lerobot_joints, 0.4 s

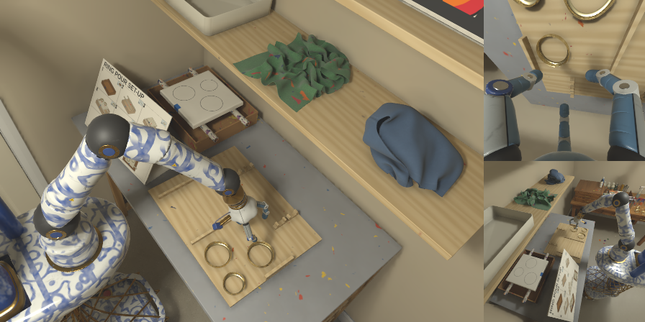R joints 25 27 -4 107 0 24 -84, 524 -268 141, 30 -21 -93, 57 82 0, 76, tips 0 -46 146, 40 23 146, -39 23 146. Torso joints 581. Base. Camera 67 -652 1185, 44 45 -78, 78 -63 8
{"j1.pos": 25.5, "j2.pos": 27.1, "j3.pos": -4.4, "j4.pos": 107.2, "j5.pos": -0.5, "j6.pos": 24.2, "j7.pos": -83.9, "grip.pos": 53, "thumb_x.pos": 0.0, "thumb_y.pos": -46.3, "thumb_z.pos": 146.2, "index_x.pos": 39.5, "index_y.pos": 22.7, "index_z.pos": 146.3, "middle_x.pos": -39.3, "middle_y.pos": 22.7, "middle_z.pos": 146.5, "t1.pos": 580.6, "forward.pos": 0.0, "left.pos": 0.0, "turn_left.pos": 0.0}

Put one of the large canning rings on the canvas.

{"j1.pos": 26.2, "j2.pos": 33.1, "j3.pos": -3.8, "j4.pos": 105.0, "j5.pos": -0.4, "j6.pos": 20.3, "j7.pos": -84.0, "grip.pos": 38, "thumb_x.pos": 0.0, "thumb_y.pos": -34.0, "thumb_z.pos": 146.2, "index_x.pos": 29.3, "index_y.pos": 16.6, "index_z.pos": 146.3, "middle_x.pos": -29.1, "middle_y.pos": 16.6, "middle_z.pos": 146.5, "t1.pos": 580.6, "forward.pos": 0.1, "left.pos": 0.0, "turn_left.pos": 0.0}
